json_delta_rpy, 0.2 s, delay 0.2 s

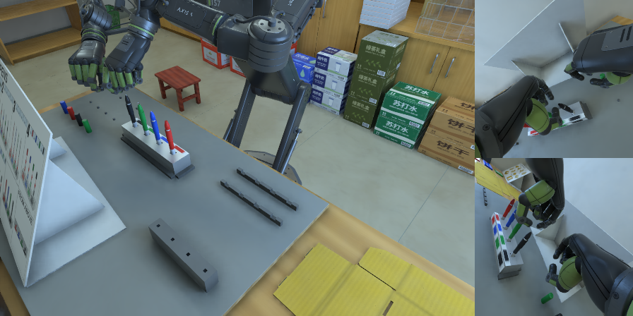R 509 -144 956, 37 24 -90, 71 55 44, 3, tips 18 33 105, 19 60 107, 6 43 73, -10 40 65, -21 40 58. L 488 -51 978, 5 -5 -100, -100 6 -5, 9, tips 18 -30 106, 18 -64 108, 6 -43 74, -10 -40 66, -21 -39 60. Base. Camera 917 565 1361, -62 -42 -66, -54 84 -3

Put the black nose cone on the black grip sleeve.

{"right": {"position": {"x": -0.6, "y": 4.1, "z": 5.7}, "rotation": {"roll": -3.9, "pitch": 3.1, "yaw": 6.5}, "grip": 0.07}, "left": {"position": {"x": -4.7, "y": 0.8, "z": -7.6}, "rotation": {"roll": -2.2, "pitch": -1.5, "yaw": -4.3}}}
